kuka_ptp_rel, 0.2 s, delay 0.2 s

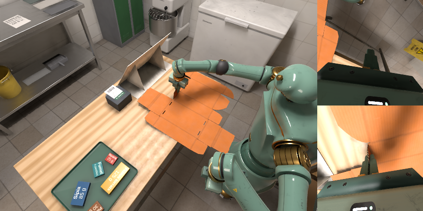R joints 100 10 -60 55 122 -144 23, 667 -126 66, -2 -6 -100, -96 29 0, 2. L joints 147 79 -102 114 164 -143 93, 429 402 173, 1 -1 -100, 1 100 -1, 0. Torso joints 164. Base. Camera 575 612 911, 17 -56 -81, -96 -28 0

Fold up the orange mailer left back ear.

R: PTP_REL {A1 -0.60, A2 5.27, A3 0.51, A4 2.28, A5 -0.34, A6 0.66, A7 -10.94}
R: GRIP(0.0)
L: PTP_REL {A1 -0.12, A2 0.03, A3 0.02, A4 0.02, A5 -0.14, A6 0.11, A7 -0.10}
